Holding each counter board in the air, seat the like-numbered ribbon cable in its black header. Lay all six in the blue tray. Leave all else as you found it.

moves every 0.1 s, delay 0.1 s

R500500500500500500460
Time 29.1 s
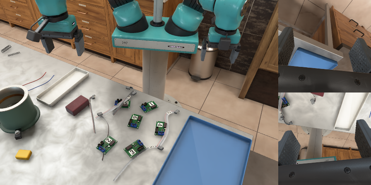C544 R444593398500600500401500516094 L574613413500600500599500484094

R500504500500495499460
R501510500500488497460
R502519499500478494460
R503528499500467491460
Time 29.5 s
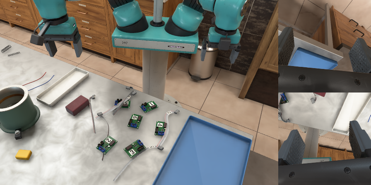C544 R444598398505600501400505497066 L574613413500600500599500484094

R504533500498461489460
R505535500496459488500
R505534500495460488500
R506533500494461488500
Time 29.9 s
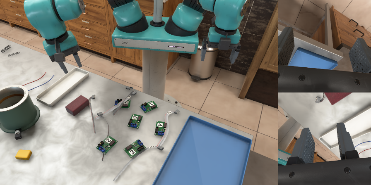C544 R446613398521598504422520441030 L574613413500600500599500484094

R506533500492461488500
R507533500490461488500
R508533501488461487500
R510532502489466488500
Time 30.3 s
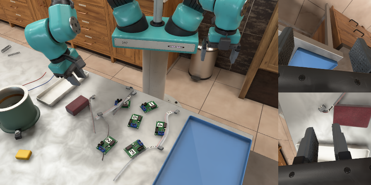C544 R450628398536593507473518406026 L574613413500600500599500484094

R510530502490473490500
R509523501493483494500
R505515501497492497500
R503508501
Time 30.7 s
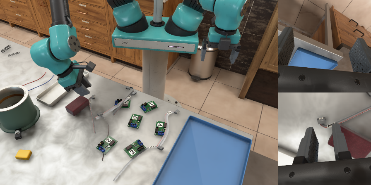C544 R453638399544589509502509400026 L574613413500600500599500484094

hold
hold
R503502501500500499497
R508505503501501497500
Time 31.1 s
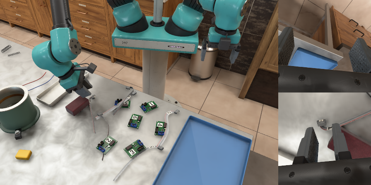C544 R454639399544589509502509400026 L574613413500600500599500484094

R512508504502501494500
R514510504501501493500
R515514504501501495500
R515518505502500496500
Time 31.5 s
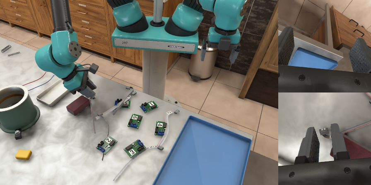C544 R459640400551586508501509400023 L574613413500600500599500484094

R510521505
R507522504503500499484
R506523504
hold
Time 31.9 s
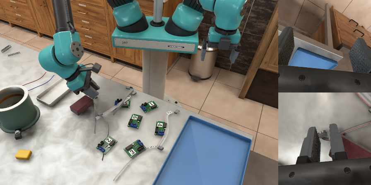C544 R461641400552585506501507400011 L574613413500600500599500484094

hold
R501519505 L498501499500501500460
R500513503504500500500 L491503496500504500500
R500508503 L482505492500508500500
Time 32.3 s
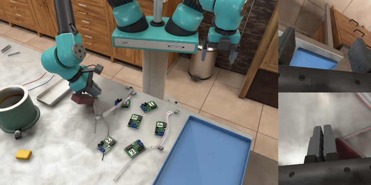C544 R462642401553585508501508400003 L573614412500600500598500481081

R500495503 L468510487500515500500
R501479502502501500500 L456515483500521500500
R503459499498503500500 L448518480500524500500
R506447498495504499500 L446520479500526500500
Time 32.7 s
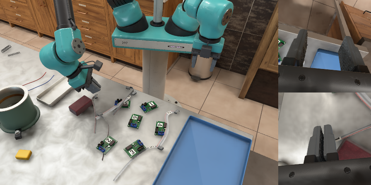C544 R463633401553585507499508400003 L555620405500600500589500454054

R509444497494504499500 L448522480500526500500
R511442496493505499500 L448525479500526500500
R514444496492506499500 L452528481500524500500
R517446496492506499500 L456531483500522501500
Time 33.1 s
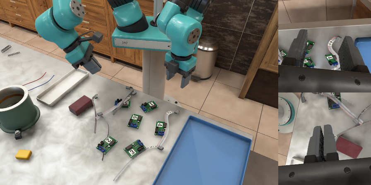C544 R467608400554584493491497400003 L532631397501600501564500423054

R520450495493505500500 L466531486499517501500
R520455495493505500500 L476528490499511500500
R516466496494504499500 L487520495500505500500
R511478497496502499500 L494512497
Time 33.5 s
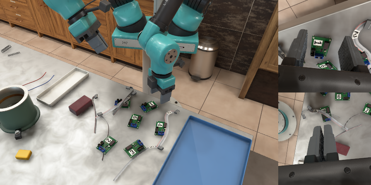C544 R476588398553583481484487402003 L520643392501600501549500413054

R506491498
L500501500
hold
hold
L499505500500500500496
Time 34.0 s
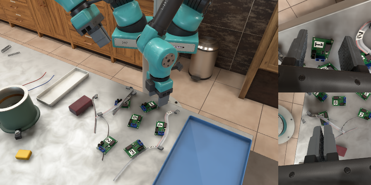C544 R477586397553582479483486402003 L520644392500600500549500413054

L498509499500499501500
L499509499
L500507500500500500476
hold
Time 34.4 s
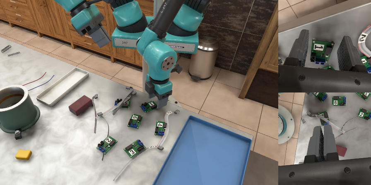C544 R477586397553582479483486402003 L520647392499600500549501413046

L500501500
hold
R499501500500500500520
R496507501501499501500 L500497500
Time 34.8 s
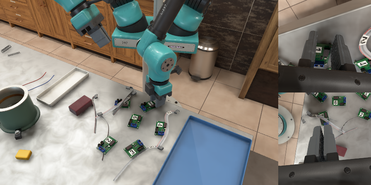C544 R477586397553582479483486402004 L520648392500600500549500413026

R493515502502498502500 L500491500500499500500
R487527503503496503500 L500481499500496501500
R482539504504494504500 L500472499501491503500
R479548504505493505500 L500467498502481505500
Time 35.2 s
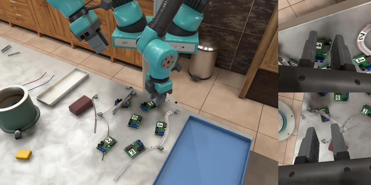C544 R473595398551585485488489401023 L520642392498600500553501415026

R479551505505493506500 L500467497503470507500
R480552505505492506500 L501471496505462509500
R483551505505492505500 L501476495507457511500
R487551505505493505500 L501478495509456511500
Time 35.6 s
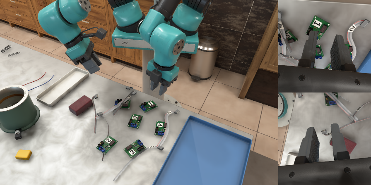C544 R464618400545589497501496400023 L520628390486599502586513451026

R491549505505494505500 L501477494511456511500
R496542504503496503500 L502477493514456511500
R499533503502497502500 L503478492516456510500
R501520502 L504478491518457510500
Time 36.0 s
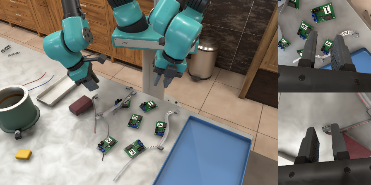C544 R460637402541591506509502400023 L521618387467594504593531519026

R502511501 L504478490520458510500
R501505500 L504479490521460510500
L505479489523460510500
L505479489525461510500
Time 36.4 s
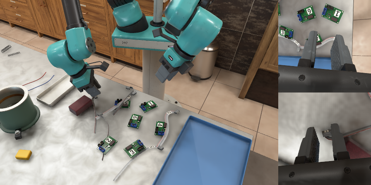C544 R461642403540591507510503401023 L523609383450587505555527579026

R500499500 L506480488527463510500
L506481488529465509500
L507481487531465509500
L507481487532466509500
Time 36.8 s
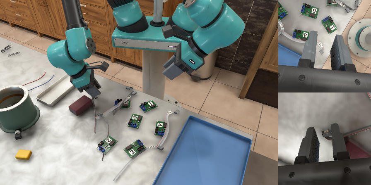C544 R461642403540591507510503401023 L525600378435576507500491600026

L507482486534468509500
L508482486535470509500
L508483485536471508500
L508484486535474508500
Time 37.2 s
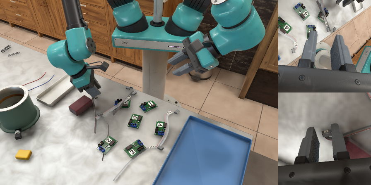C544 R461642403540592507510503401023 L529592371422562508461442571026

L508486487533478508500
L506489490526484506500
L504494493517490504500
L502497497508495502500
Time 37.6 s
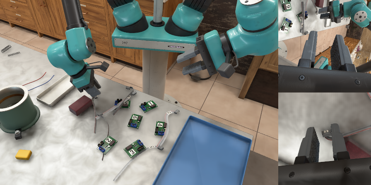C544 R461642403540592507510503401023 L532586366414551508453416525026

L500499499
hold
L500500500
hold
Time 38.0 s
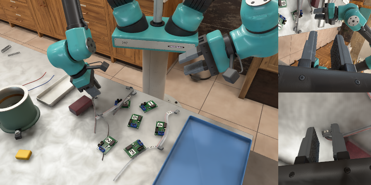C544 R461642403540591507510503401023 L532586366413549508453414520026

R502502500502500497500
R504504500503500493500
R506508500502500493500
R507510500502500495500
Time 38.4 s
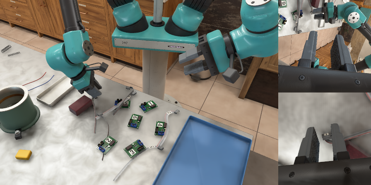C544 R463644403546588509510505401023 L532586366413549508453414521026

R506509500
R503506501500500499484
hold
hold
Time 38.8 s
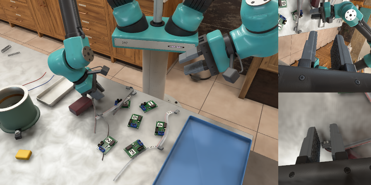C544 R464646403548587510510506401017 L532586366413549508453414521026

hold
L500501500499501499528
R500497500 L499504502494504498500
R500492500 L497507504487508497500
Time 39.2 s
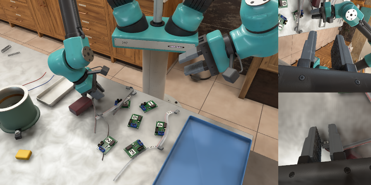C544 R464646403548587510510506401016 L532587366414551508452416525036

R501481500500501500500 L495512508476515495500
R501469499499502500500 L494518511467522493500
R503457498497503500500 L494520512464526492500
R505449497495505500500 L493521512463529491500
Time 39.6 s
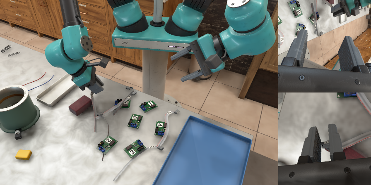C544 R465633403549587507507504400016 L529594370422562508461442572054

R507444496493508500500 L493522513463532491500
R509444495493509499500 L493522512464534491500
R512445495493509499500 L494522512466535490500
R515446494492509499500 L494522512468536490500
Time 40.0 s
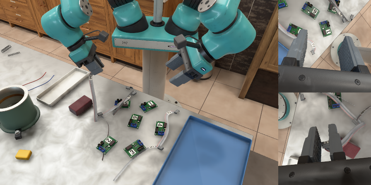C544 R469608400549587491494493400016 L526603376436577507504495600054

R517449493492509499500 L494521512471538490500
R517454493493508499500 L494522512472540490500
R514466495495506499500 L495523511474541490500
R510480496497504499500 L495522511476541489500
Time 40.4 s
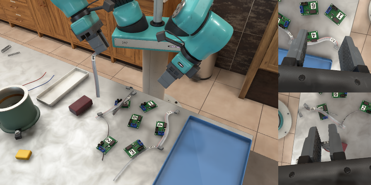C544 R476589398548585477482483403016 L524613381452588505561529574054

R504490498498502499500 L495522511478543489500
L495522511481544489500
L495523511483546489500
L496522510485546489500
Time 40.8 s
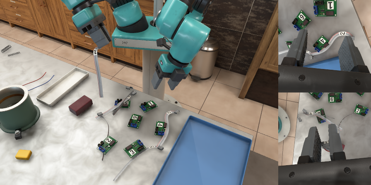C544 R477586397548584474480482404016 L521623386471596504596529507054

L497522509488545489500
L497523509490546488500
L497524508492545488500
L497524507494542489500
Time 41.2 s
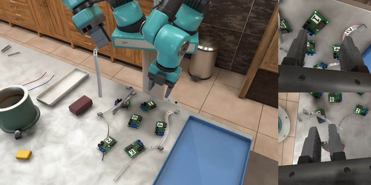C544 R477586397548584474480482404016 L520633390490600502579509439054

L497524506496533492500
L497523506498522494500
L499518504499510497500
L499512502
